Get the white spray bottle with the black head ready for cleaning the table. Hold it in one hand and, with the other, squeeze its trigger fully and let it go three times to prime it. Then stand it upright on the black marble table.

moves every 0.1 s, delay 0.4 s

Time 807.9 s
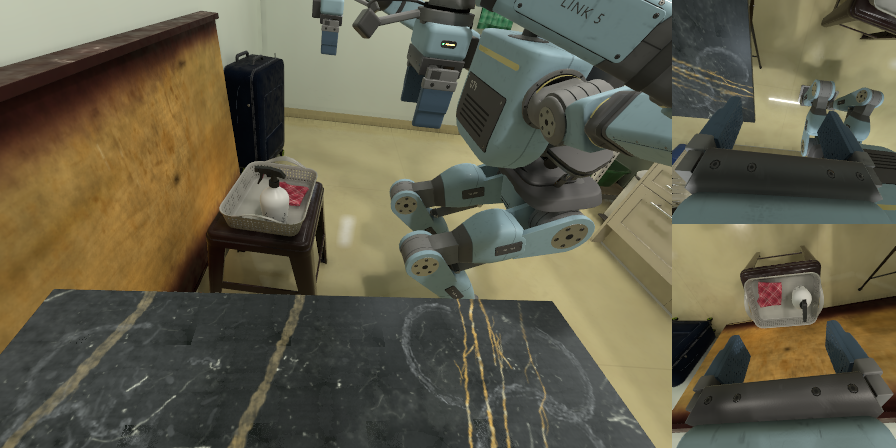C539 R497546478500600500498500400094e536516569 L533543365500600500502500600094e614525313

hold
L498501503
L495503508e492499502
L488507517e483498504
L481511527e474491509
L476514535e470481514
L473516540e467476518
L472517541500501500500e464476522
L471518541e463479524
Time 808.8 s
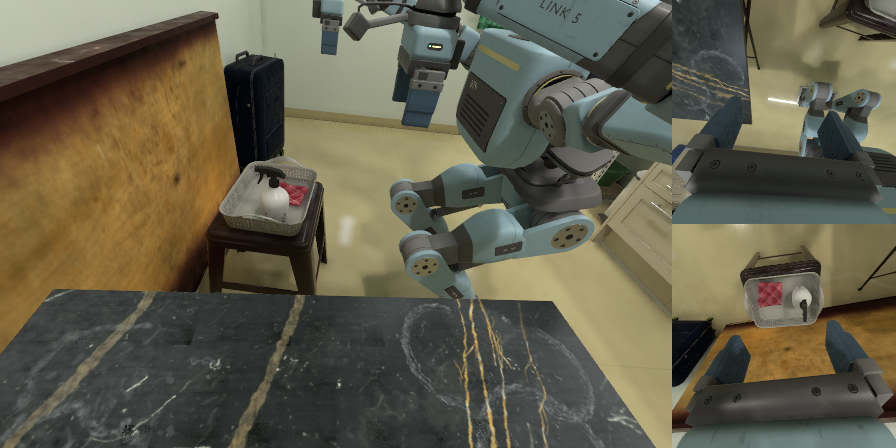C539 R498546478500600500498500400094e536516569 L529545370500600500502500600094e610524314

L471519542500501501500e462482526
L472520542501502501500e461485528
L472520541e462488530
L471521540500501500500
L472522541500501500500
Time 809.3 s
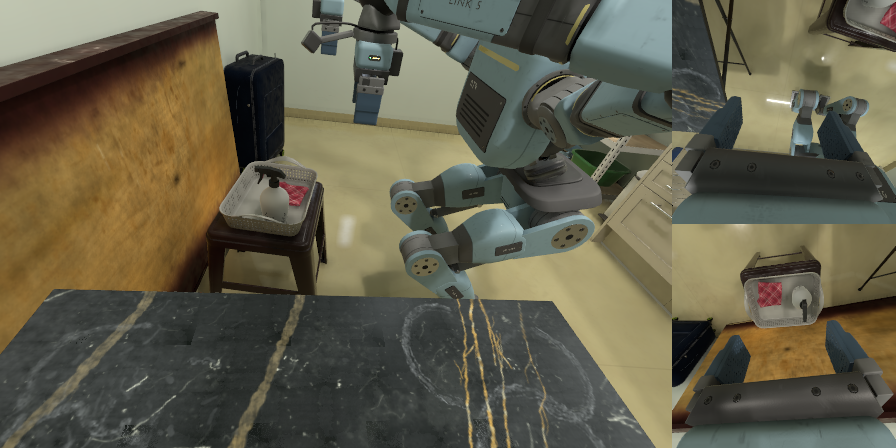C539 R497546478500600500498500400094e536516569 L514555392501600499503500600094e591512324

L472522541500501501500
L472522539500501501500e465500535
L472523539501501501500e467501537
L473525540501501501500
L473526539500501501500
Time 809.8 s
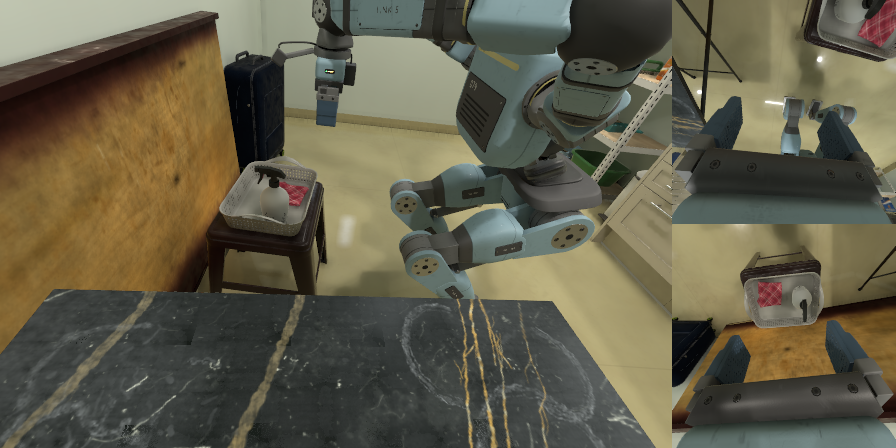C539 R497546478500600500498500400094e536516569 L498566414501600500505500600094e569507341

L473527538500502501500
L473528537e472514540
L474530536e475515540
L475531534500501500500e477520539
L476534532e478524539
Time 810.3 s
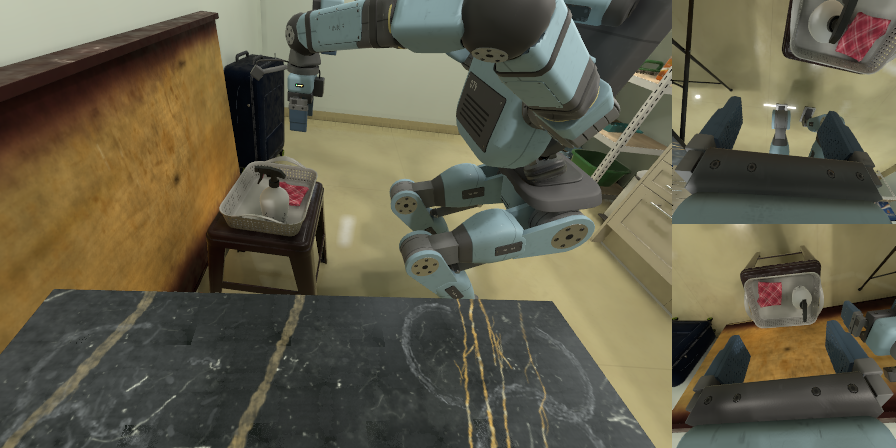C539 R497546478500600500498500400094e536516569 L483580436500600500507500600094e549510361

L478537530e481526537
L481539525e485526532
L485539519
L490532512
L495523505
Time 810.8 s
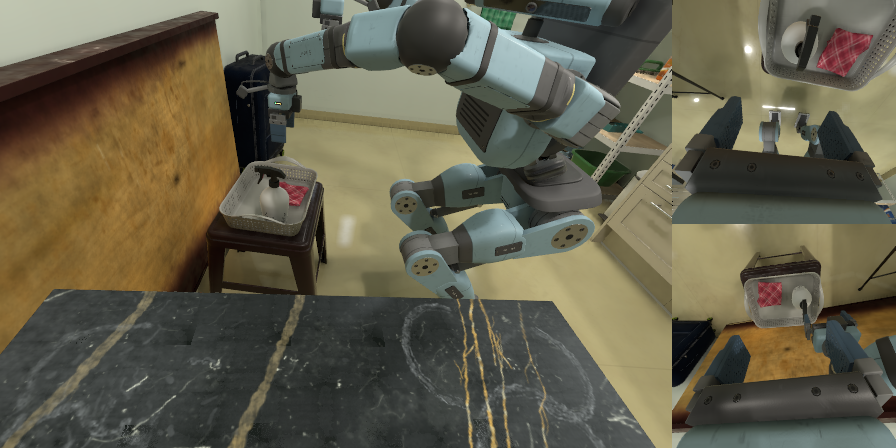C539 R497546478500600500498500400094e536516569 L469598455501600500509500600094e535521383

L498513501
L499507500
hold
hold
hold
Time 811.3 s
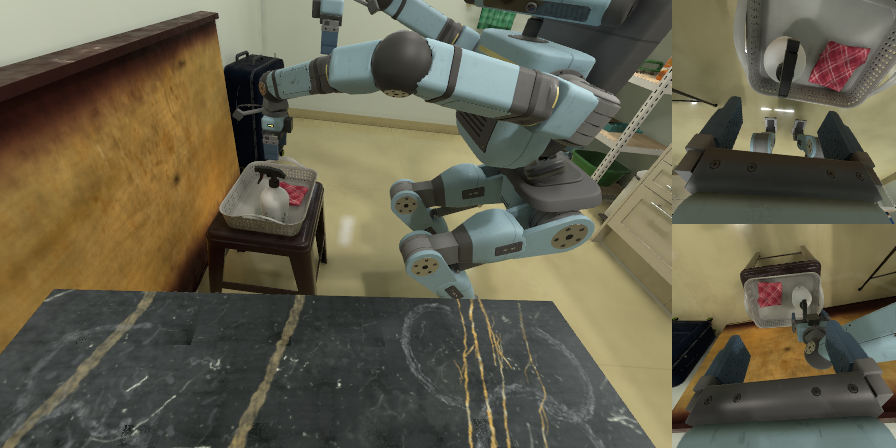C539 R497546478500600500498500400094e536516569 L464615463501600500509500600094e529534395

hold
L497504500500500501491
L494509501500500501481
L493519502
L493528501500500500490e496517511
L496530500e497516509
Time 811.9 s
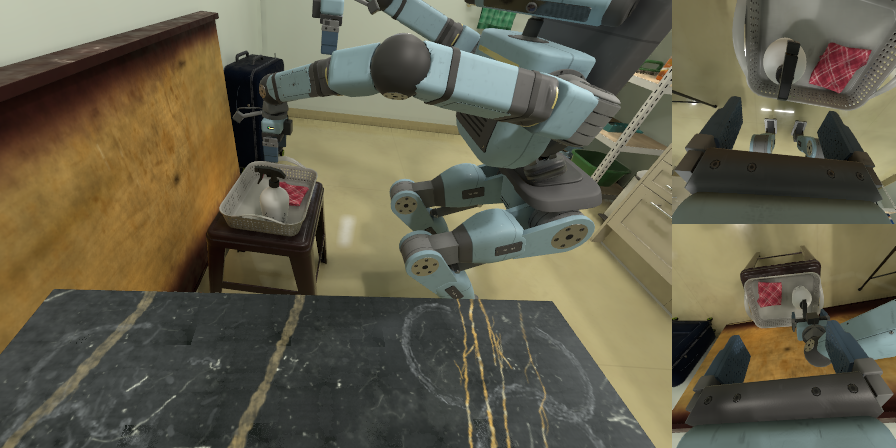C539 R497546478500600500498500400094e536516569 L464616463500600500509500600094e529535395

L499526500500500500491e497516507
L500520500e499513503
L500513500500500500460e499509502
L500506500500500500460e500503501
L500503500500500500464
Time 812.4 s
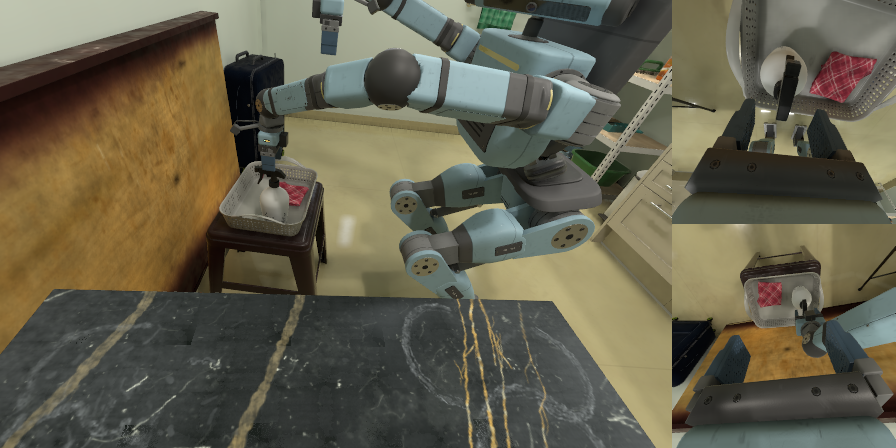C539 R497546478500600500498500400094e536515569 L460627463500600500509500600066e527542399

hold
hold
hold
hold
hold
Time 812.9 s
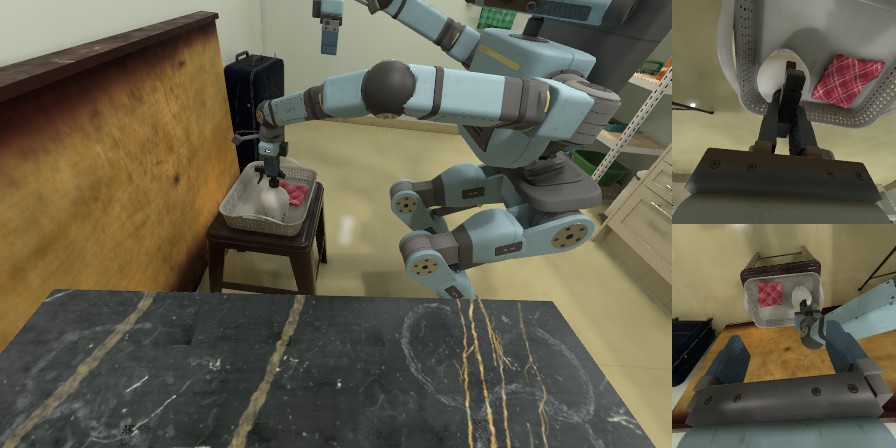C539 R498546478500600500498500400094e535515569 L460633463500600500509500600017e527546401

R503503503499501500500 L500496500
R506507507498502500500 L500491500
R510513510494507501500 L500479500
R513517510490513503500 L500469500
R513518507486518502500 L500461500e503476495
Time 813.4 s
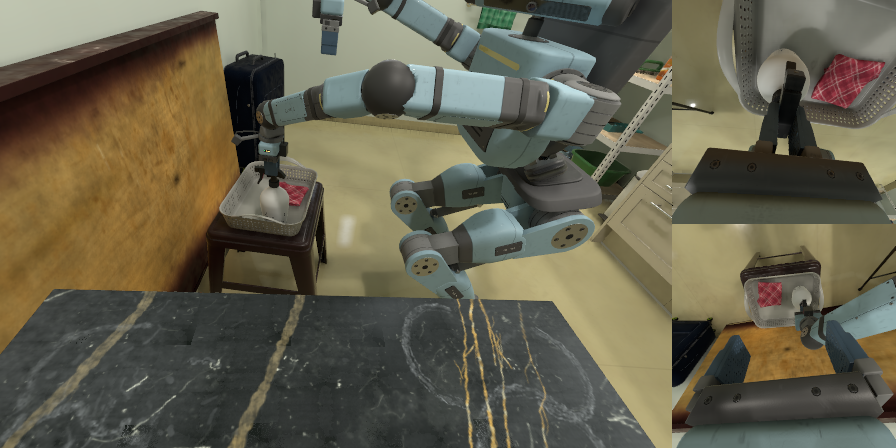C539 R498546478500600500498500400094e535516569 L460633463500600500509500600016e527546401

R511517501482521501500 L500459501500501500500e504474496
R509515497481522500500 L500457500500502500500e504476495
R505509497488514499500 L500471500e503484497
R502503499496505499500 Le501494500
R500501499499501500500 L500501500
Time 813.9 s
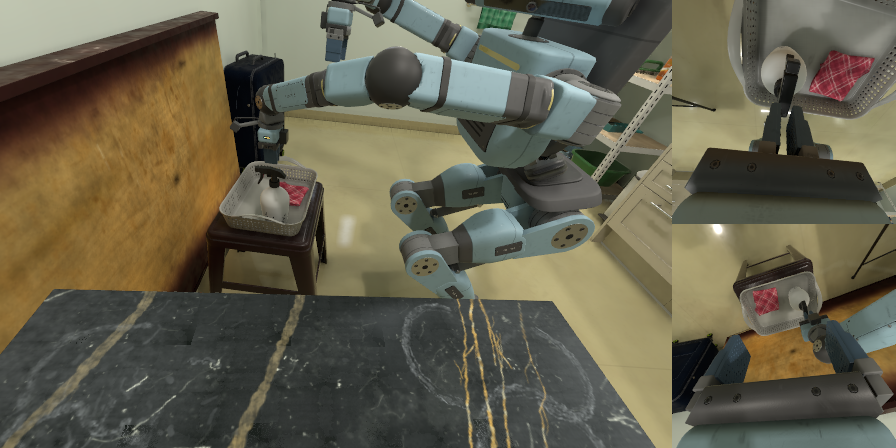C539 R503553482496599486480485403094e537521583 L460621463500600500509500600000e528539398

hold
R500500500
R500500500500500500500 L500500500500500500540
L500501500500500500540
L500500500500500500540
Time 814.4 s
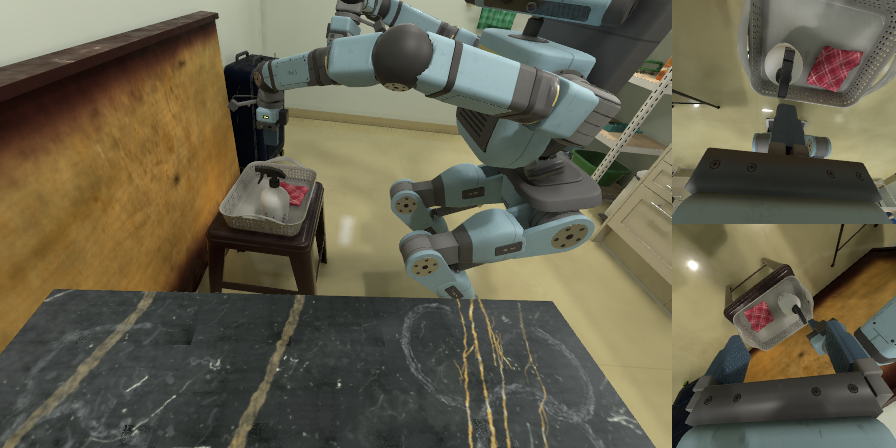C539 R505558481491595469460468414094e538526591 L460609463500600500511500599000e529532397

L500500500500500500540
L500500500500500500526
hold
L500501500
L500507500
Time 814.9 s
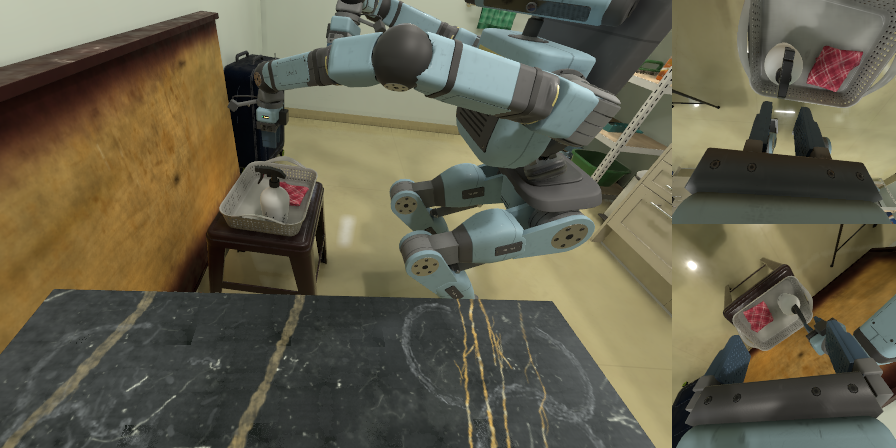C539 R505558481491595468460468414094e538526591 L460609463500600500511500599039e529532397

L501515500
L501529500500499500500
L500539500500498500500e496521506
L500541500e496521508
L500535500500499500491e497519507
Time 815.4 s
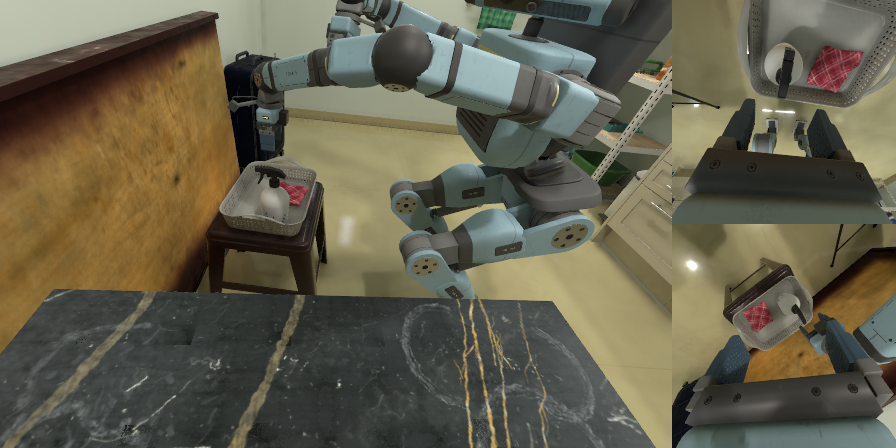C539 R505558482491595469460468414094e538526591 L460610463500600500511500599065e529532397

L501526501
L500516500500500500460
L500508500500500500460
L500503500500500500465
L500501500
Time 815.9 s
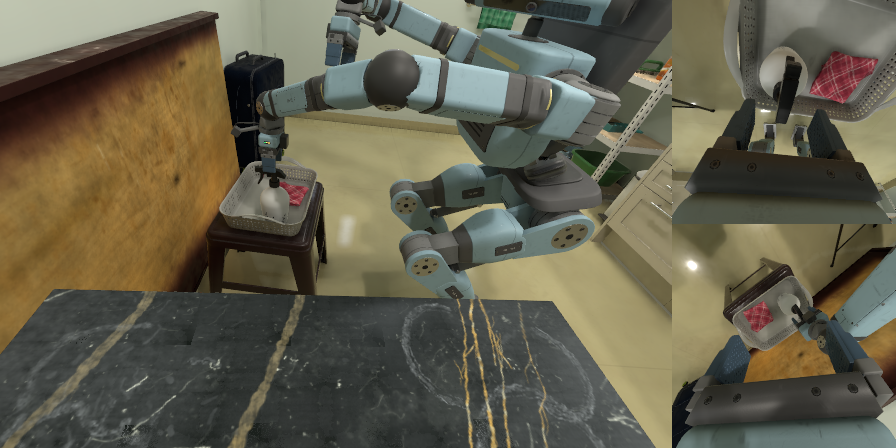C539 R505558481491595469460468414094e538526591 L461629463500600500509500600065e527543400

hold
hold
R503502504499501500500 L500495500
R506506507498502500500 L500488500
R509512508494507499500 L500473500
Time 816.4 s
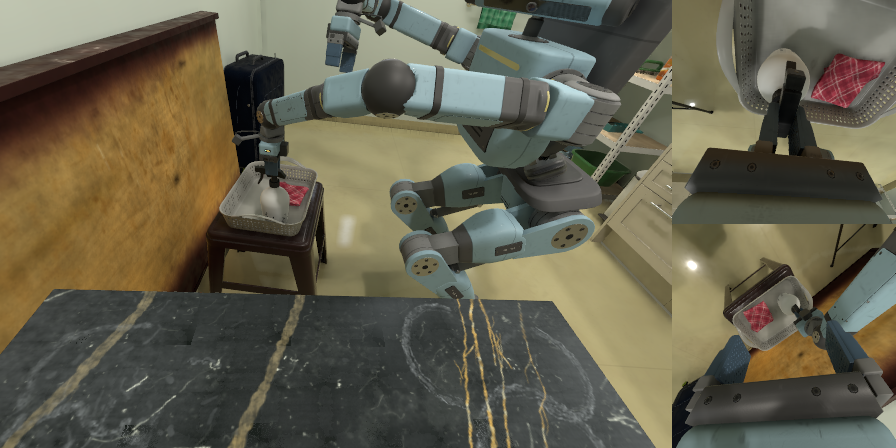C539 R505558481491595469460468414094e538526591 L461633463500600500509500600016e527546401

R511516504489512498500 L500461500e503476494
R510517496484515497500 L499451500500501500500e504470495
R506515488481518495500 L500447501500502500500e506470493
R503511484480519494500 L501446500500502501500e506472492
R501508482480518493500 L501447498500502500500e507472493
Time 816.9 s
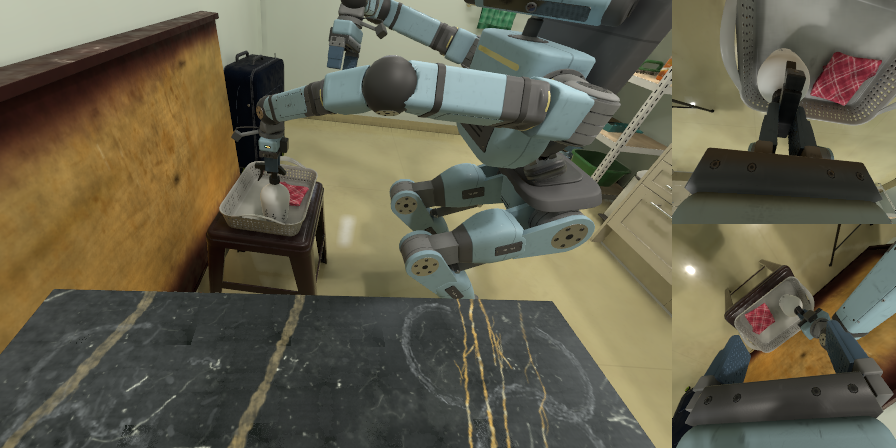C539 R508561484490593465455464418094e539529596 L461628463500600500509500600016e527543399

R499506481479516492500 L503447497500503500500e507473493
R498505481479515491500 L504448496500504500500e509474491
R498504481479515490500 L508449493500504500500e510473489
R498502480478514489500 L511449490500503500500e512473485
R498501480478512488500 L516452486500503501500e514474480
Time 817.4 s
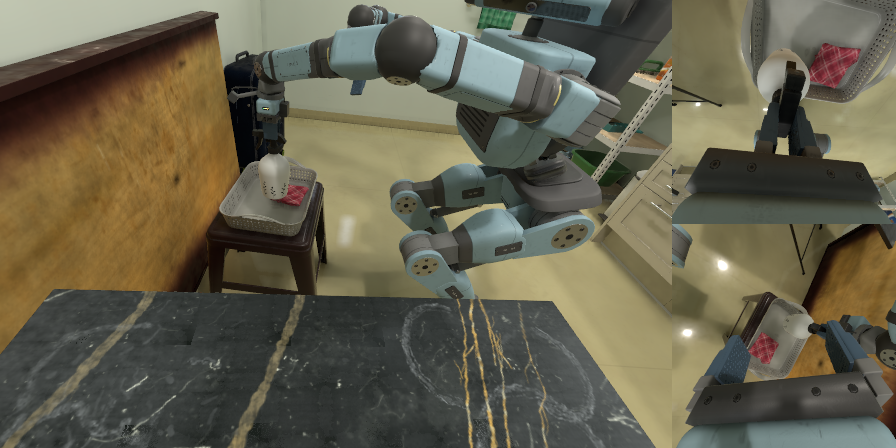C539 R510568478483578440429448453094e540540603 L461601463500600500512500599016e530527396

R497501481478511487500 L521457482500503500500e517475474
R496501481478510487500 L526465477500503500500e519478468
R496500481477509486500 L531472473501504500500e522481463
R496500480477508485500 L535480469500504500500e525485459
R496499480477506485500 L537487467500503500500e526490457
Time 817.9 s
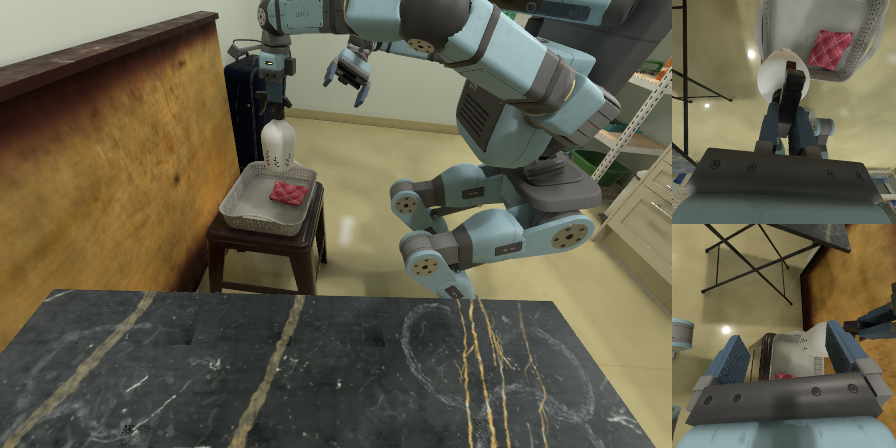C539 R509570467477553418411455496094e539554602 L466573458500600500519500598016e537513388

R495498479477504485500 L538492466500502500500e527493458
R494499476477503485500 L537496466500502499500e527497459
R493499472482502488500 L534498469e525500464
R492500471488501492500 L529499474500501500500e523501469
R493500476 L522499481e517501479
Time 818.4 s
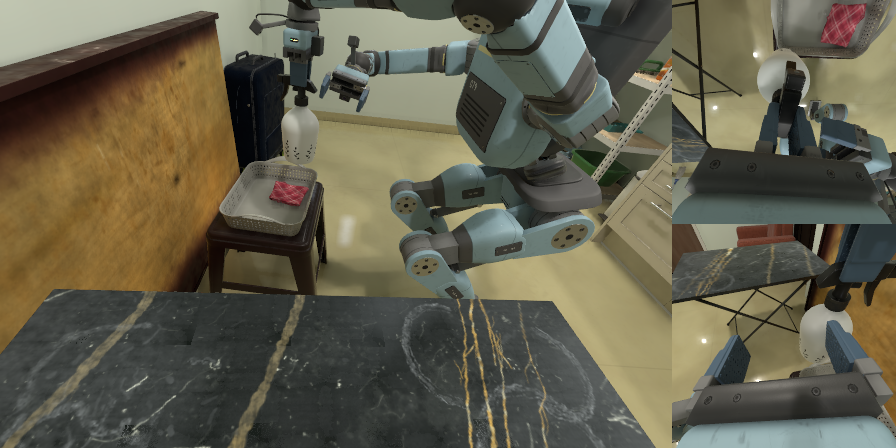C539 R507570456474522406404486524094e540578596 L484559443499600500525500597016e549503368

R495500484 L514500488
R497500492500501500500 L507500494
R499500496 L503499497
R500500499500500500500
hold
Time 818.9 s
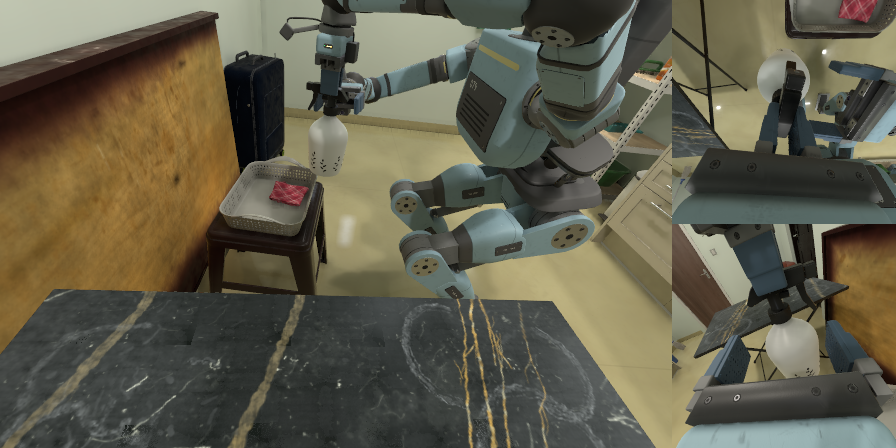C539 R504569442473500404404512527094e542597579 L501558428499600500527500596016e563503350

L500499500
hold
R500500499
R499500493
R497500486
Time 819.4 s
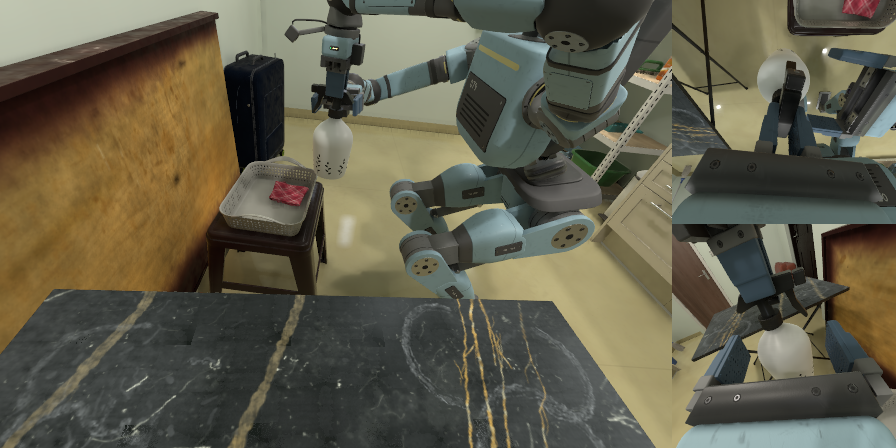C539 R503569439473500404405512527094e541598576 L503558427500600500527500596016e564503348

R496500480
R495501477
R495500478
R495500482
R496500488
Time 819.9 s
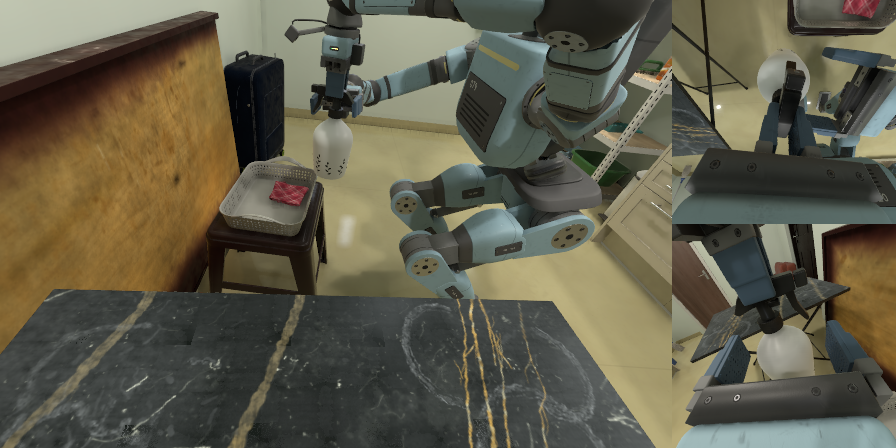C539 R502569436473500404405512527094e541598573 L503558427500600500527500596016e564503348

R498499493500500501491
R497497497500500502500
R497495500500500502472e496491501
R500495500e498496501
R504497500500500500490e501503498
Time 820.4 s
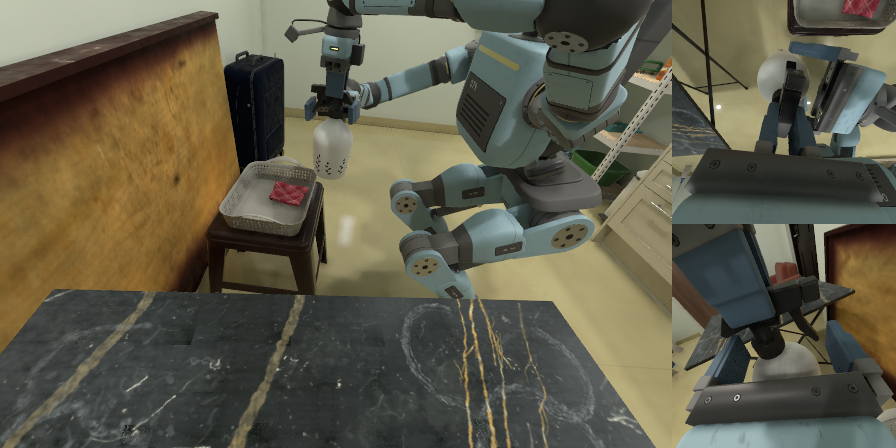C539 R500570426473500404405512527094e539597563 L503558426500600500527500596016e564503348

R506498499499500498490e503508496
R506498498499500498490e504508496
R505498499499500499490e503506497
R503498499500500500490e501502499
R501498500500500500490 L499501500500500500500
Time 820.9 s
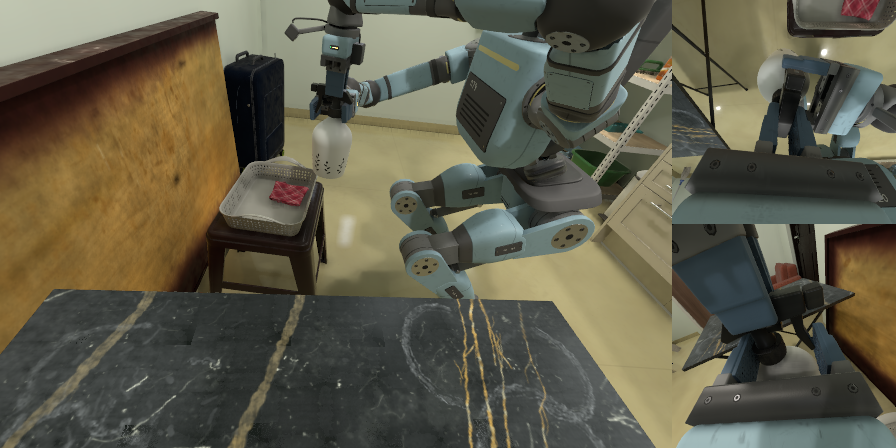C539 R499568425473500404404511527065e538596562 L503558427499600500527500596016e565503347

R501498500500500500490
R501498500500500501490
R501498500500500501516
R499498500500500502500
R498499501500500503519
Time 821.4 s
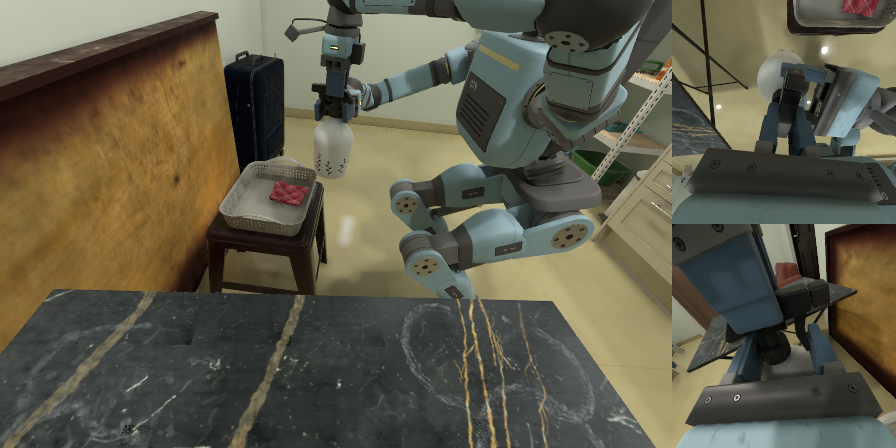C539 R501568424473500404405513527055e540598561 L503558426500600500528500596016e564503348

R497499501 L498499501
R494500502501500502500
R495501502
hold
L500499500
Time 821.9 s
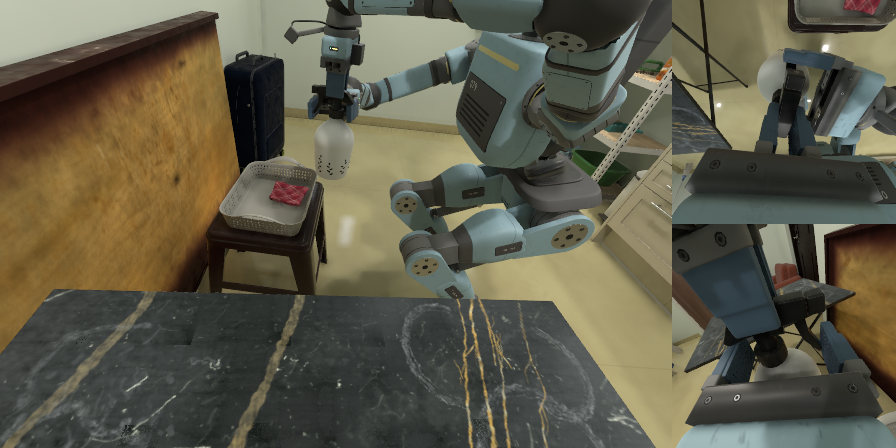C539 R500568425472500404405511527082e539597561 L503559426501600500528500596016e564503348

R500499500
hold
hold
R503500499499500499484
R506500498499500499461
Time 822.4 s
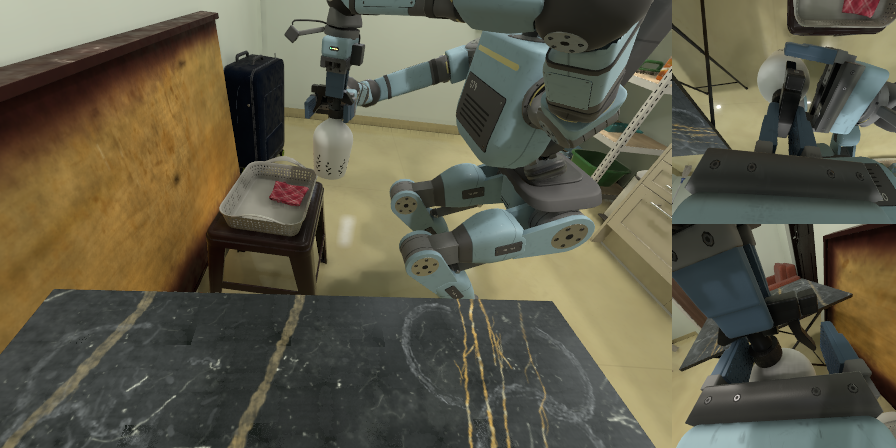C539 R498568425472500404404509528082e538595562 L503558427500600500528500596016e564503348

R507500498500500498500
R507499498500500498500
R503500500499500498500
hold
R501499500500500500500
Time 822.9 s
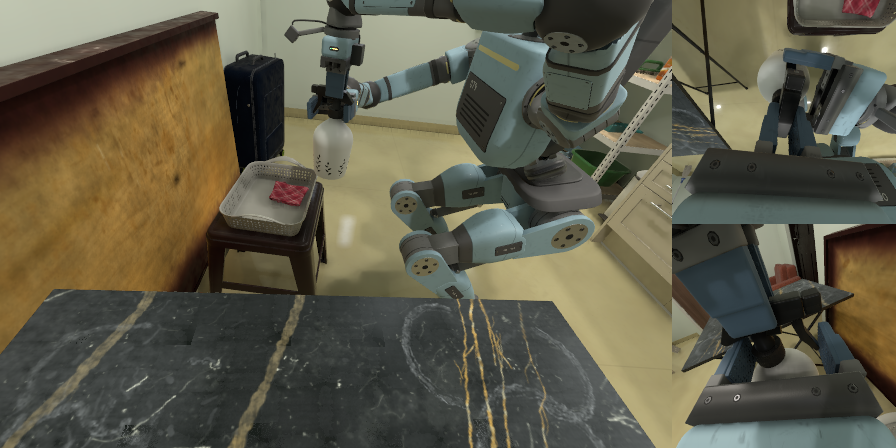C539 R499568425472499404404511528069e539596561 L503558427500600500528500596016e564503348

hold
R501499500500500500516
R499500501500500501500
R497500501500500502519
R496501501501499502500
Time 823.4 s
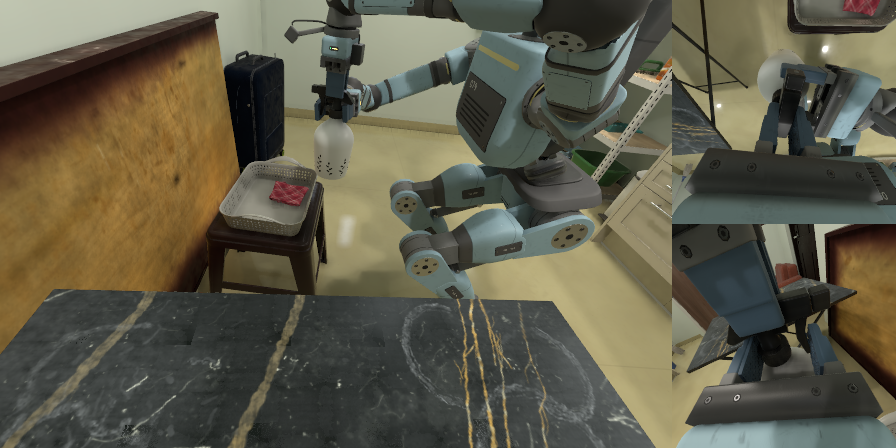C539 R501568424472500404405513527055e540599560 L503558427501600500528500596016e564503348

R494500502501500502500
R496500502
hold
hold
hold
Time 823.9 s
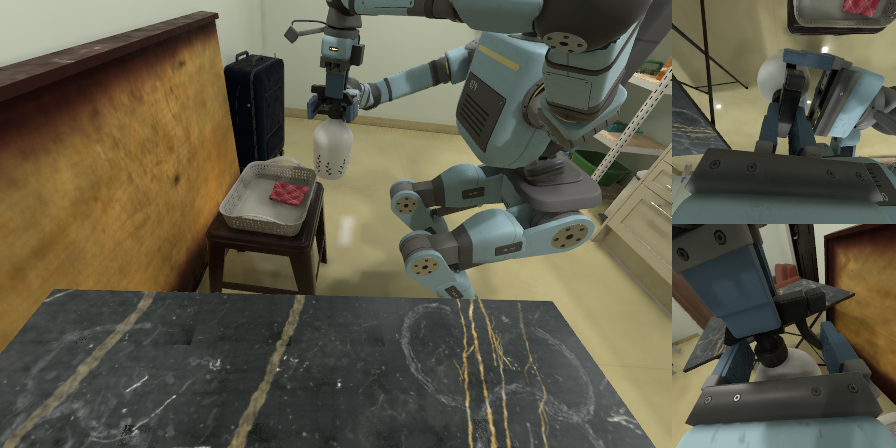C539 R499568425473500404404510527082e539596562 L503559427500600500528500596016e564503348

R503500499500500500484
R505499498499500499461e501502499
R507499498499500498500e502504498
R507499498499499498500e503507497
R503500500500500498500e502505498
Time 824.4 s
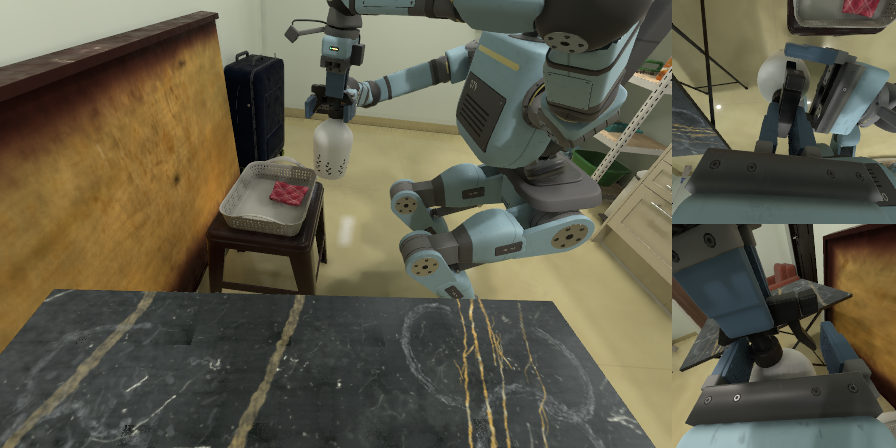C539 R498568425472500404404510528082e538595562 L503558427500600500528500596016e564503348

R501500500500500499500
hold
R501499500
R501499500500500500516
R499500500500500501500
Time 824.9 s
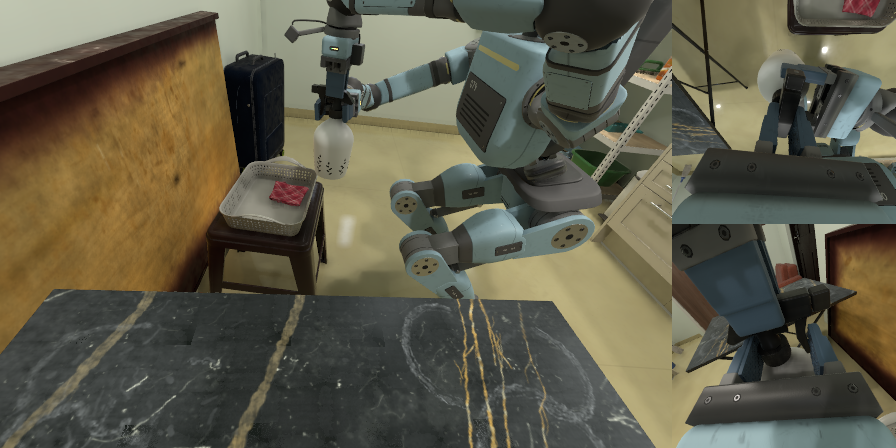C539 R501568424472500404405513527055e540598561 L503558427501600500528500596016e564503348

R497500501500500502525
R496501501501499502500
R494500503
R496499502
hold
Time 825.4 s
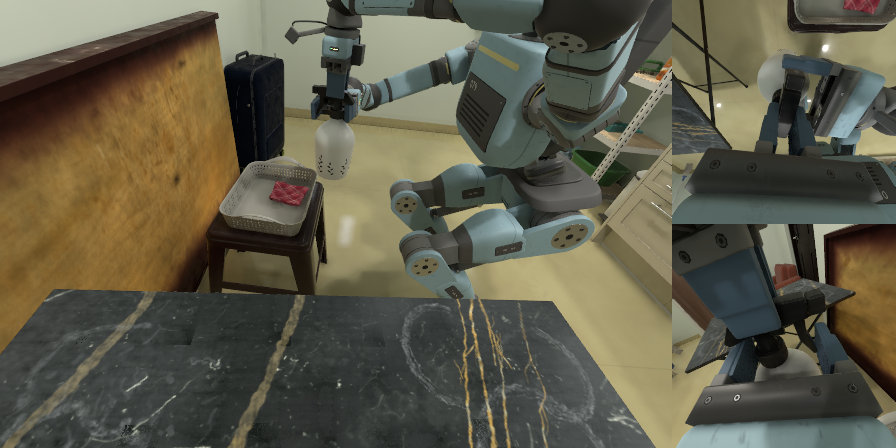C539 R500568425472500404405512528072e539597561 L504559426502600500528500596016e564503348

hold
hold
R502503501499500499512
R505506502499500498500
R505505506
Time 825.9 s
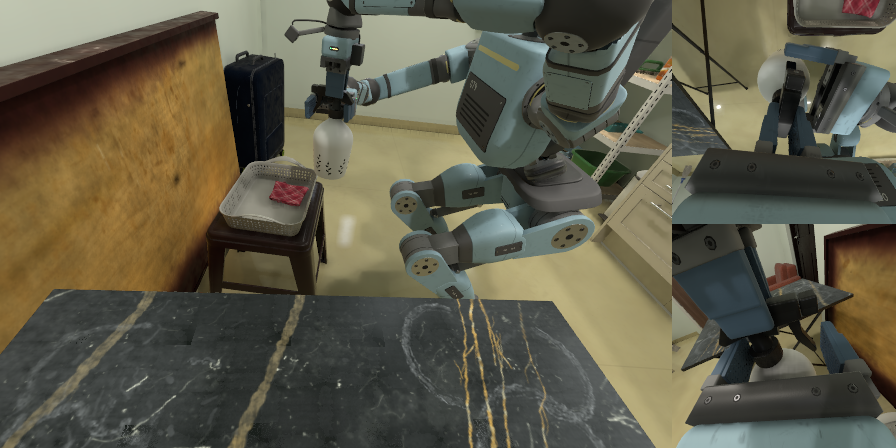C539 R498568425473500404404510527082e538594563 L503558427500600500528500596016e564503348

R505501512 L500499499
R507500525 L500498494
R511500537 L500498487
R513500542e511504542 L500497475
R513499540e510499540 L499497463
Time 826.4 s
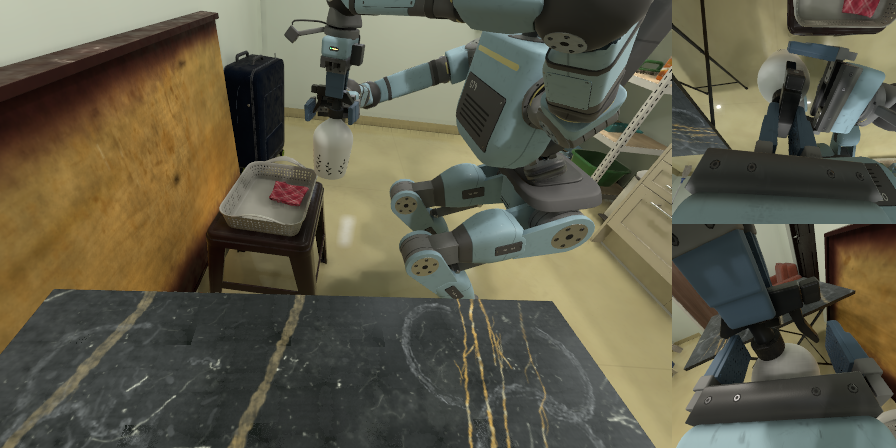C539 R500570426473500404404512527094e539597564 L503559427500600500528500596016e564503348

R510499531e508498532 L499497454e522509475
R506500520e506498521 L499496450e524511474
R503500510e503497511 L499496448e525513474
R502500504e501498505 L498497447e524514476
Re500499502 L498497447e523515479
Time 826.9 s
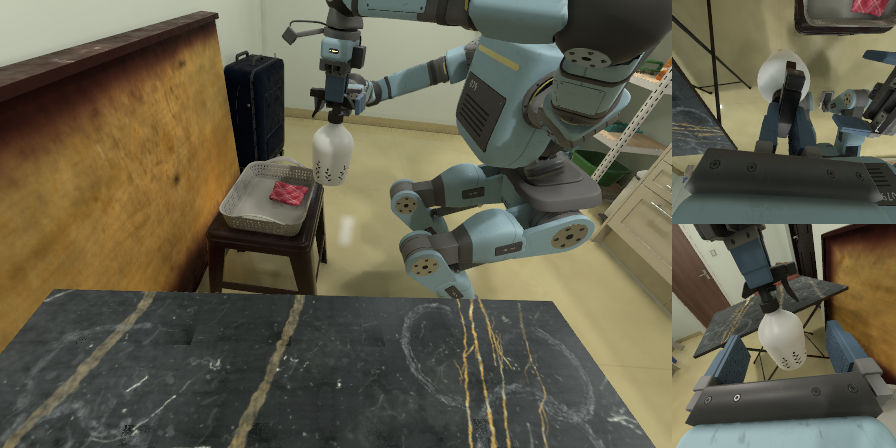C539 R505570445473500404404512527094e544599582 L503558416500600500528500596016e569506341

R500500501 L499497448e522515481
L499496448e521514483
R500499500 L498497448e520513485
L498497448e518513487
L498497448e516512489
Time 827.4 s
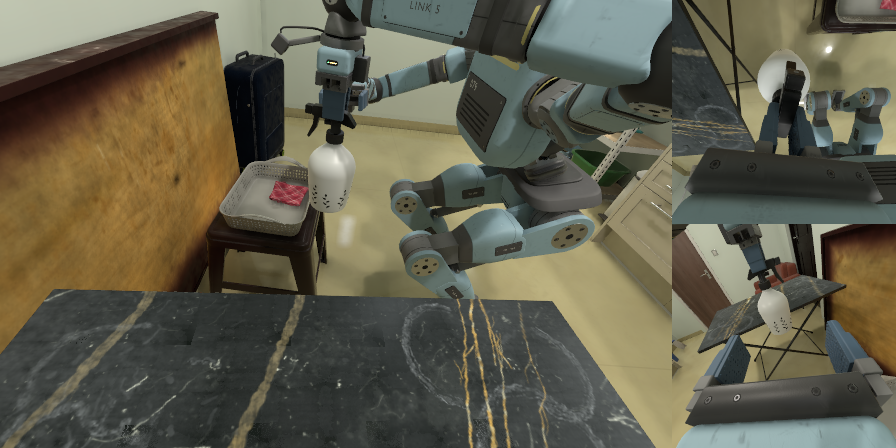C539 R507570451473500404404512527094e546599588 L502557387500600500528500596016e583513328

L499497448e515511490
L499498448e512510492
L499499448e511509493
L498500448e508507495
L498500449
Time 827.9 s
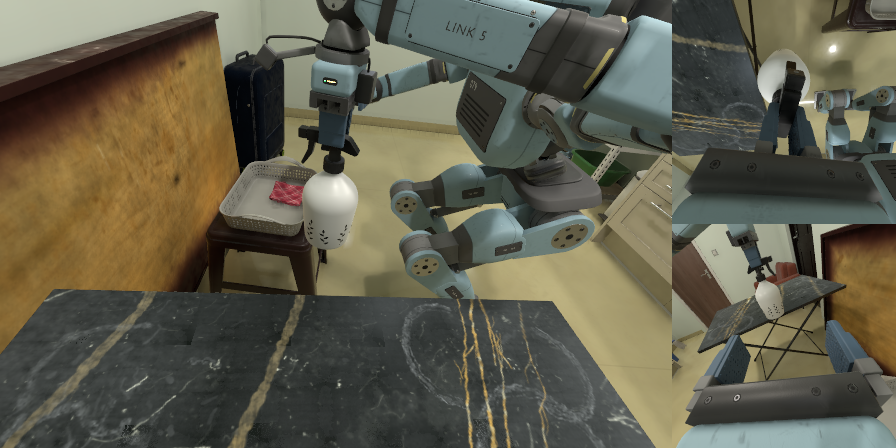C539 R507570451473500404404512527094e545598588 L502556358500600500528500596016e594521320

L498502449
L498506450
L498511453e501504499
L498517467
L499521482
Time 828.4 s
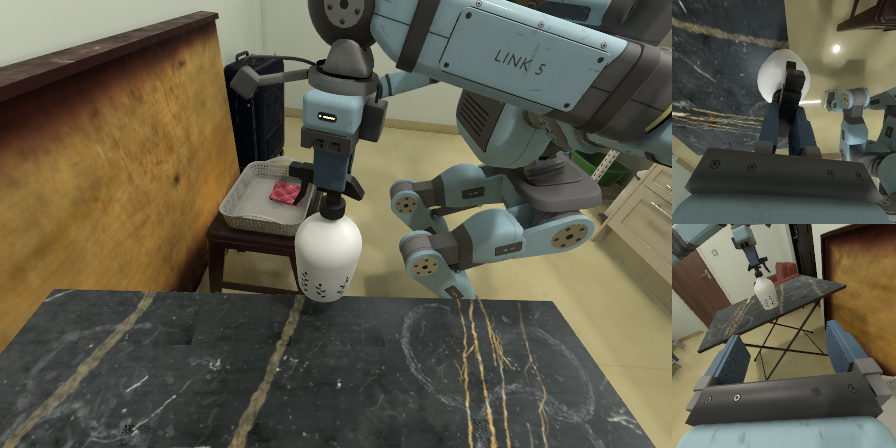C539 R507570451473500404404512527094e546598588 L502556329500600500528500596016e600526316

L499520493e500513497
L500515498e500510498
L500512500
L500508501
L500505501
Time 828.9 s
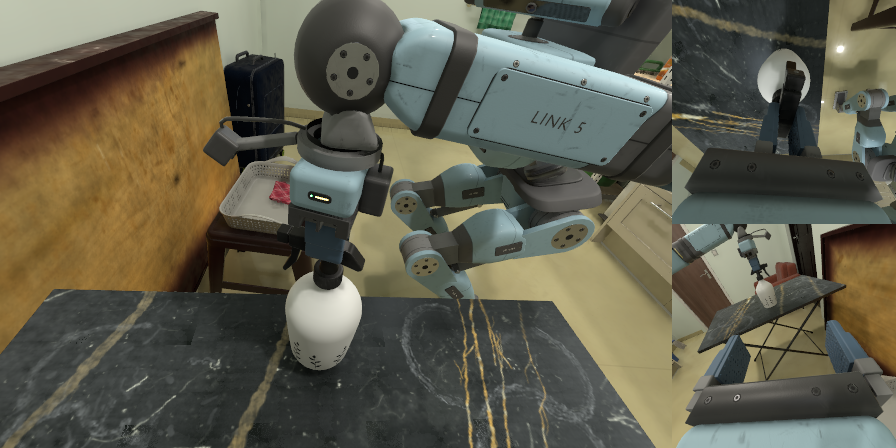C539 R507570451473500404404512527094e545599588 L501564308500600500528500596016e601530315

hold
L500504500
hold
hold
L500505500501500500531
